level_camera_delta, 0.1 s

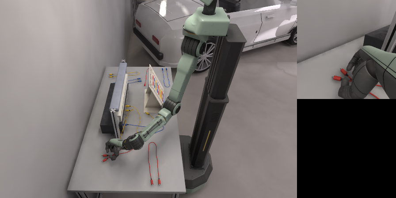R -270 1115 662, -48 82 -31, -54 0 84, 14, tips 22 32 129, 23 79 131, 8 52 90, -13 48 79. Base. Camera 1977, -1 68 73, 100 1 0

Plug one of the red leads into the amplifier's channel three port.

R500500500500500500495t500504498i501495498m500500497r500500498 B500500500
